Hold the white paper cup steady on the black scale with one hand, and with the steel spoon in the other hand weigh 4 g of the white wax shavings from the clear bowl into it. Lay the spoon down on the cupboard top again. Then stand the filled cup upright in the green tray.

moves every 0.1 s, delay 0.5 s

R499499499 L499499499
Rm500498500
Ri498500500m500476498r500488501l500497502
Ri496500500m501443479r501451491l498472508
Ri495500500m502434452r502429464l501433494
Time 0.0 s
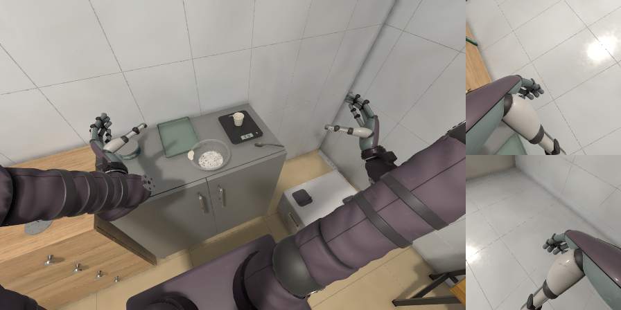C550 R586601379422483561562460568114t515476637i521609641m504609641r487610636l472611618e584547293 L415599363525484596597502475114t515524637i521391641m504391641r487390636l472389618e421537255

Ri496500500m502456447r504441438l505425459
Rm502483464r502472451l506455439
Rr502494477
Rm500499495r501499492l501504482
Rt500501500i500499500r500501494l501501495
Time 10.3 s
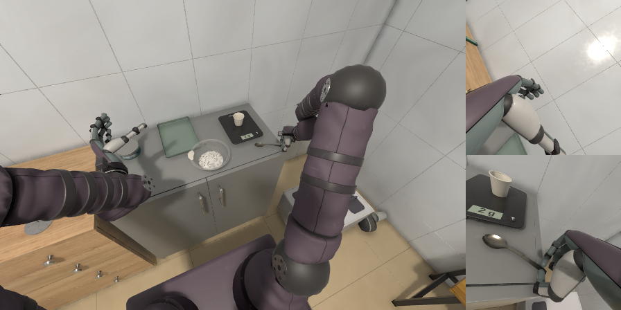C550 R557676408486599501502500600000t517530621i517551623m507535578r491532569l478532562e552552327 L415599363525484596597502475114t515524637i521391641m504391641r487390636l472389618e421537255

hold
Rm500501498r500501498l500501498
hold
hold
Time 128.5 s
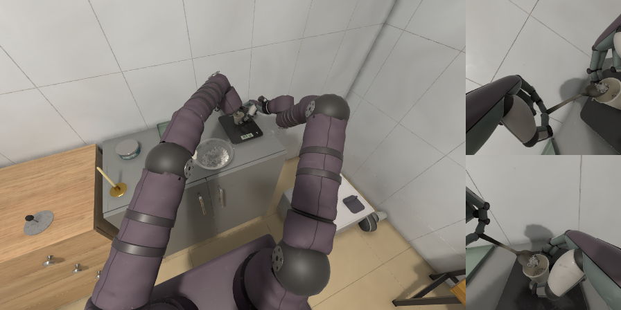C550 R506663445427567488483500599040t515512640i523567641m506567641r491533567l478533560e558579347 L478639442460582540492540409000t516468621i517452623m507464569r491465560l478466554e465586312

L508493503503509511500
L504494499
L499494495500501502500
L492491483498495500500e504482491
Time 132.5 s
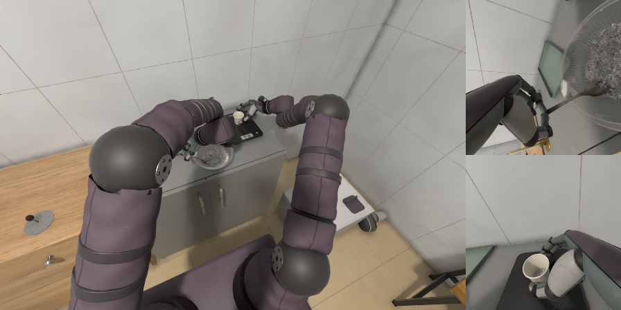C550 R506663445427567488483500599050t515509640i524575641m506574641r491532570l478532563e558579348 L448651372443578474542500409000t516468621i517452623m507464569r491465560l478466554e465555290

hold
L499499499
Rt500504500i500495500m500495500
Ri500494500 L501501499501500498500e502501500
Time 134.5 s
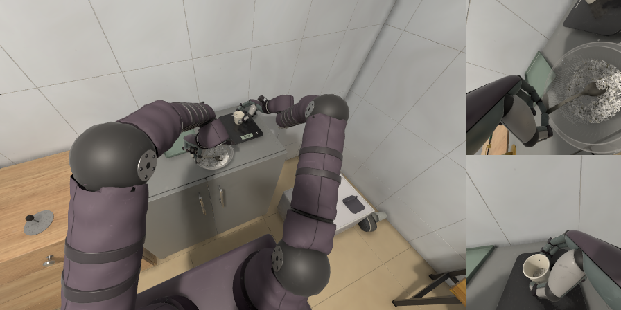C550 R506663446427567488483500599042t515511639i524568640m506567640r491533567l478533560e557579348 L459661376471595486543500410000t516468621i517452623m507464569r491465560l478466554e459553290

L499494504510498479500m500499498l500499499
R500500499 L505492516508496484500r500499498l500499498
L511487530506493489500t500496499i500504498m500499498
L518485541504491493500
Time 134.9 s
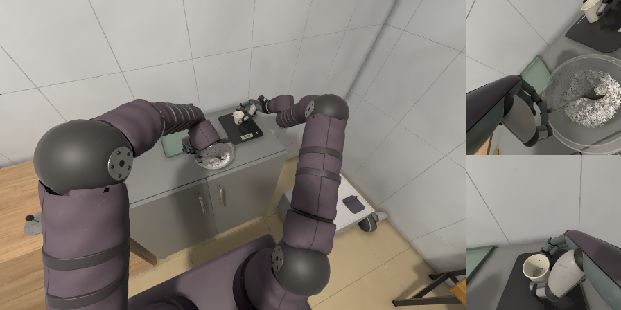C550 R506663446427567488483500599042t515511639i524568640m506567640r491533567l478533560e557579348 L461660377492600496543500410000t517467621i518453622m507464569r491465560l478466554e450548286

L522486548503490495500l499499499
L523491552503490496500i501504498m500500499r500499499
L524494554503490496500e522531533
Ri500498500m500499500 L524497554503489496500
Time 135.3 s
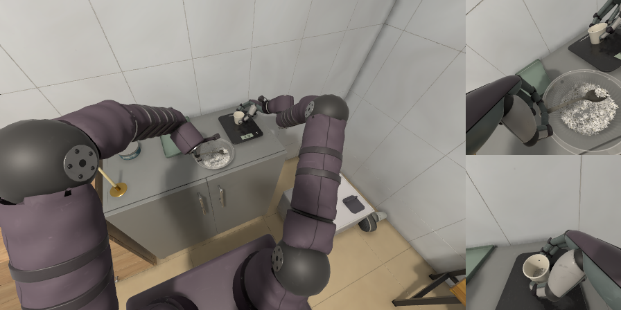C550 R506663446427567488483500599041t515511639i524568640m506567640r491533567l478533560e558580348 L463658380512599506545500411000t517467621i518454622m507463567r491464559l478465553e444547285

L526499554503489497500
L526501554503489497500t501496499e519549537
L526504553503490497500e516556538
L522506548503491497500e511557535
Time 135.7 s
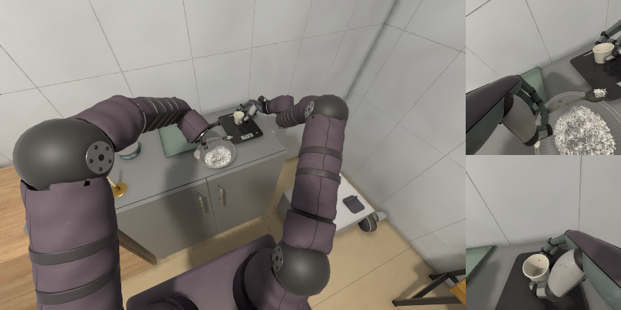C550 R506664446427567488483500599041t515511639i524568640m506567640r491533567l478533560e558580348 L469655395516598511554500416000t517466621i518454622m507463566r491464558l477464552e448555293

L518506539503493497500i501504498
L512504525503495498500
Rt500502500m500499500 L507501513
Li500504498m500500501r500501501l501501501
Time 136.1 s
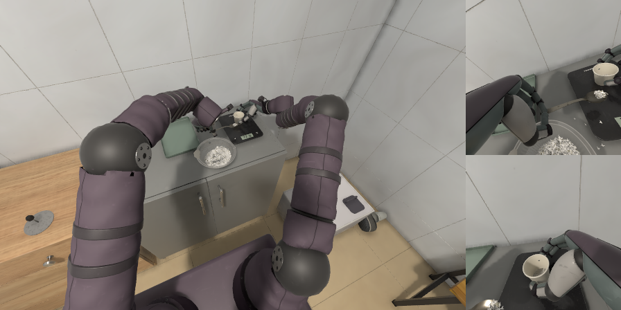C550 R506664446427567488483500599041t515511639i524567640m506567640r491533567l478533560e558580348 L477655413518597515563500422000t517466621i518455622m507463565r491463557l477464552e454568304

hold
Ri500498500
L499499499500500500500t501496498l500499500
Lm500500499r500499499
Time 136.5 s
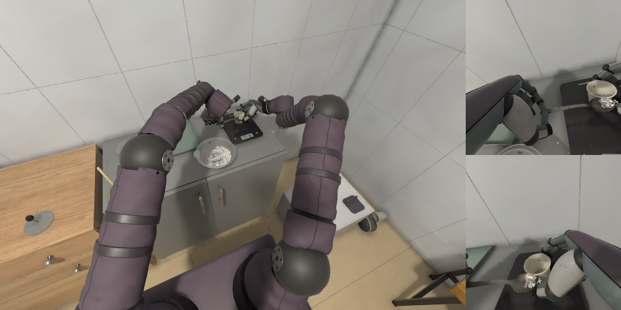C550 R506664446427567488483500599041t515511639i524567640m506567640r491533567l478533560e557580348 L482657425519596518569500427000t517466621i519455623m507463565r491463557l477464552e457581311

Ll499499499
Lt500498499i500502499
Lm500501503r500501502l500501501
Lt500499499i500501499m500501504r500502504l501502503
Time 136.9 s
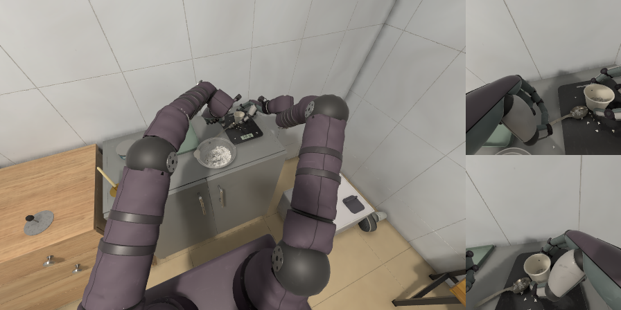C550 R506664446427567488483500599040t515511640i524567641m506566640r491533567l478533560e557580348 L483657426519596519569500428000t517466621i518455623m507463566r491464558l478465553e457581311

Lm500501505r500502504l501502504
Lr500501503
Lm500500502r500501502
L503499495500501500500t501500500i500499500m500500502r500501502l500501501
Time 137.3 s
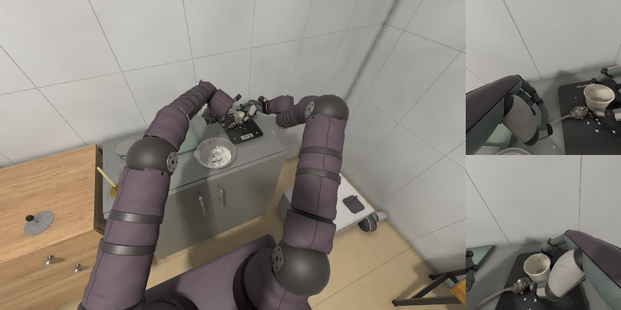C550 R506664446427567488483500599040t515511640i524567641m506566640r491533567l478533560e557580348 L483657426519596519569500428000t517466621i518455623m507463565r491463557l477464552e457581311

L509499489499503501500t500506501i499492500m500499504r500501504l500501503
L518499479499506502500t499511501i498485500m499500505r500501506l500501505
L528499468498509504500t499511500i498485500m499499505r500501506l500501506
L536499460497511505500t499507500m500500503r500501504
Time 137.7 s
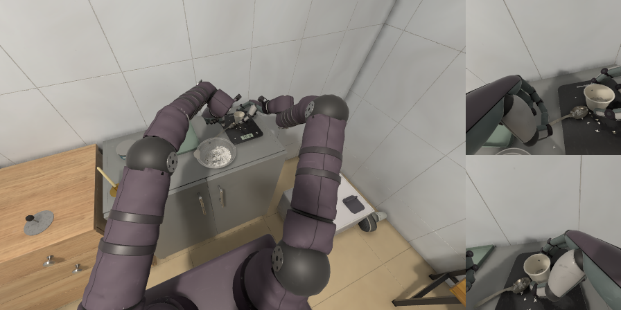C550 R506664446427567488483500599040t515511640i524567641m506566640r491533567l478533560e557580348 L483657426519596519569500428000t517466621i518454623m507464570r491466562l478466556e457581311

L540499456496512505500m500500503
L538503455496513505500m500501503e515478483
L534509456496513505500i500501500
L525517460496512505500i500501500
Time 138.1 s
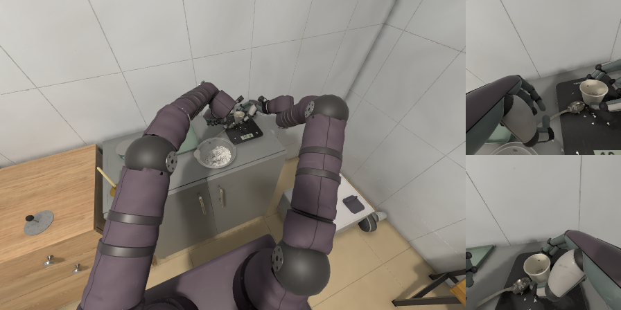C550 R506664446427567488483500599040t515511640i524567641m506566640r491533567l478533560e557580348 L487657421519597517566501424009t516476622i516440623m506464576r491467568l478468561e458578309

L515525466497510504500
L504525475498507503500
L495521482
L489513487
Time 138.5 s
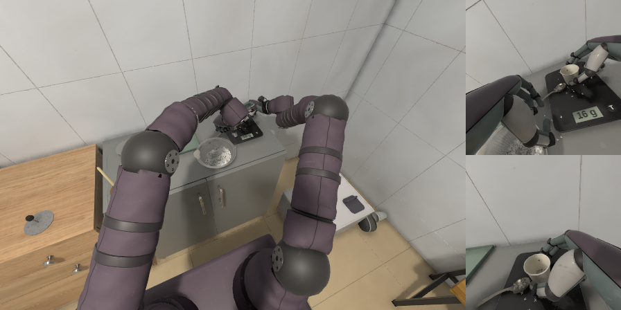C550 R506664446427567487483500599040t515511640i524567641m506566640r491533567l478533560e557580348 L499658408515598511555501417013t516478622i516437623m506465579r491468570l478468563e463570304

L486506490
L485502491
L484500491
L484499491
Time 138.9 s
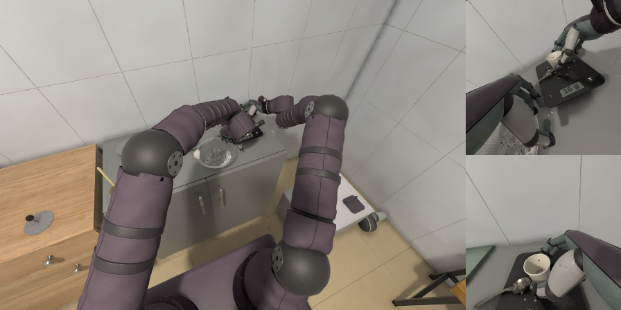C550 R506664446427567488483500599040t515511640i524567641m506566640r491533567l478533560e557580348 L502665399512599507547501412013t516479622i516437623m506465580r491468570l478468563e465567302

L484499490
L486498492e494493496
L489498493e496494496
L495494497e498497498
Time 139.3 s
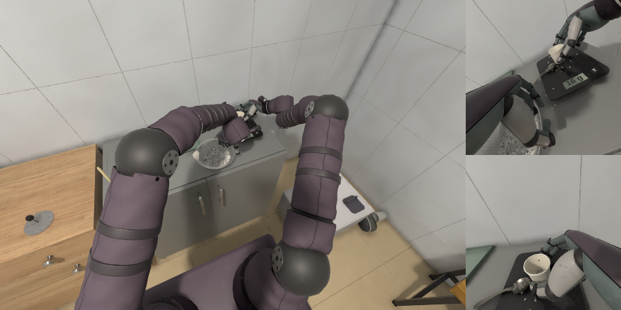C550 R506664446427567488483500599040t515511640i524567641m506566640r491533567l478533560e557580348 L498667396512599507547501412013t516479622i516437623m506465580r491468570l478468563e463565301

L502487503500500499500e498499500
L505478512500498498500
L505470522501496497500
L497471531502494496500
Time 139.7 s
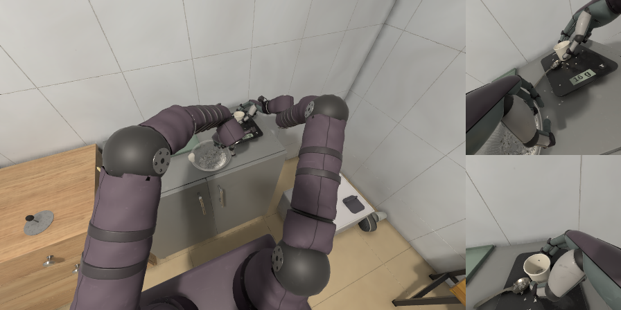C550 R506664446427567488483500599040t515511640i524567641m506566640r491533567l478533560e557580348 L494667394512599507547501412013t516479622i516437623m506465580r491468570l478468563e461563299

L486477537502493495500
L473487540502493494500
L464495541502492493500
L461505540503492494500
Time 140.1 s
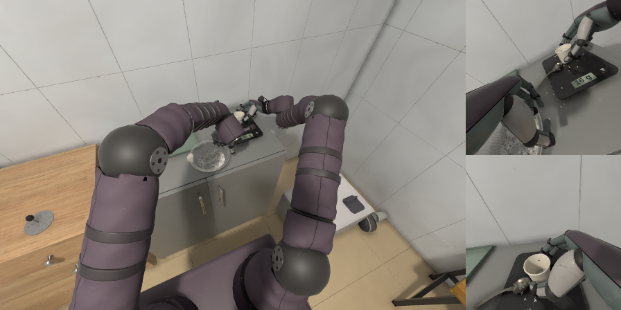C550 R506664446427567488483500599040t515511640i524567641m506566640r491533567l478533560e557580348 L494662397513599507548500412013t516479622i516437623m506465580r491468570l478468563e460562299

L462515537503492494500e484530520
L469521529503493495500e489529518
L477523521502495495500e493525515
L485518513502496497500e496519510
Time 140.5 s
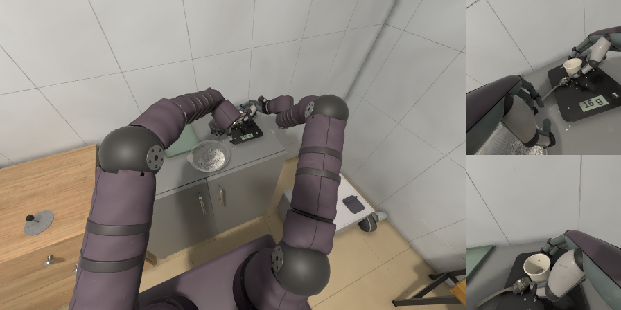C550 R506664446427567488483500599040t515511640i524567641m506566640r491533567l478533560e557580348 L489657409518598510555499416013t516479622i516437623m506465580r491468570l478468563e454568304

L492511506e499511506
hold
hold
hold
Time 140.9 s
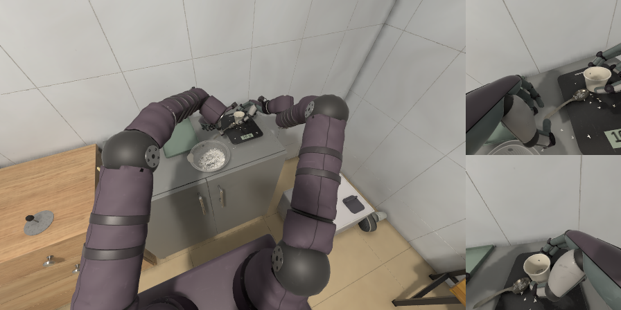C550 R506664446427567488483500599040t515511640i524567641m506566640r491533567l478533560e558580348 L479662419523596514561497421013t516479622i516437623m506465580r491468570l478468563e450576309

hold
L500500499
L499503498
L499508497
